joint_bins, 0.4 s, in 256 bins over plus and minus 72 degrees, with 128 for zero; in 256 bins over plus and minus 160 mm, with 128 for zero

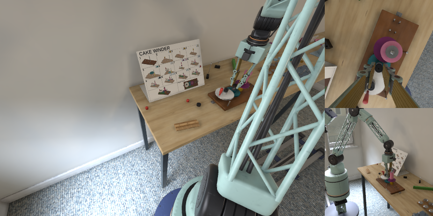R joints 52 28 111 0 41 25, 452 -537 100, 0 0 -100, -97 -23 0, 25. Torso joints 29. Base. Camera 51 174 608, 61 -31 -73, -46 -89 0

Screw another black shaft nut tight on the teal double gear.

128 129 129 128 126 128 21 128 128 128 128
